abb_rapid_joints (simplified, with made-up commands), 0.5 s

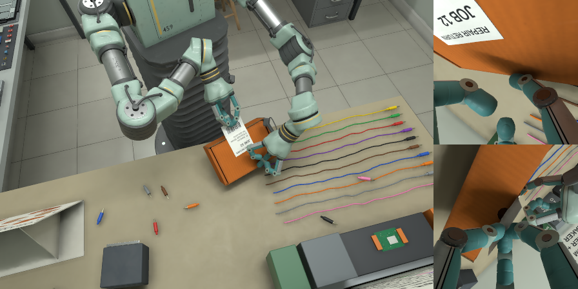R joints 82 12 -99 134 94 -140 169, 434 -13 177, 66 2 -75, 75 3 66, 0, tips 0 -9 143, 5 1 144, -4 1 145. L joints 58 16 -55 69 109 -97 -2, 574 7 84, -5 -55 -84, -35 79 -50, 18, tips 0 13 152, 16 -10 108, -16 -9 108. Torso joints 402. Base. Camera 875 -270 944, -45 20 -87, 51 86 -7
T_ROB_R: MoveAbsJ [81.8,12.4,-98.5,134.3,93.8,-139.6,168.7], v10, fine, tool0;
T_ROB_R: g_MoveTo 0.0;
T_ROB_R: Set_thumb [0.0,-8.7,143.4];
T_ROB_R: Set_index [4.9,1.4,144.4];
T_ROB_R: Set_middle [-4.4,1.3,144.5];
T_ROB_L: MoveAbsJ [58.5,16.3,-54.6,69.0,108.9,-96.5,-1.6], v10, fine, tool0;
T_ROB_L: g_MoveTo 17.7;
T_ROB_L: Set_thumb [0.0,13.3,152.0];
T_ROB_L: Set_index [16.0,-9.5,108.1];
T_ROB_L: Set_middle [-16.2,-9.1,108.1];
Set_torso [402.5];
Set_base [0.0,0.0,0.0];

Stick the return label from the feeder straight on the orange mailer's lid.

T_ROB_R: MoveAbsJ [66.1,12.3,-99.4,129.8,74.2,-158.5,170.9], v150, fine, tool0;
T_ROB_R: g_MoveTo 39.7;
T_ROB_R: Set_thumb [0.0,16.4,125.3];
T_ROB_R: Set_index [-28.5,-16.8,109.2];
T_ROB_R: Set_middle [29.2,-17.1,109.2];
T_ROB_L: MoveAbsJ [61.1,23.3,-55.0,80.4,115.0,-100.3,7.0], v100, fine, tool0;
T_ROB_L: g_MoveTo 10.5;
T_ROB_L: Set_thumb [0.0,1.2,147.3];
T_ROB_L: Set_index [16.1,-9.6,108.0];
T_ROB_L: Set_middle [-16.3,-9.2,108.1];
Set_torso [401.1];
Set_base [-0.1,-0.1,0.0];
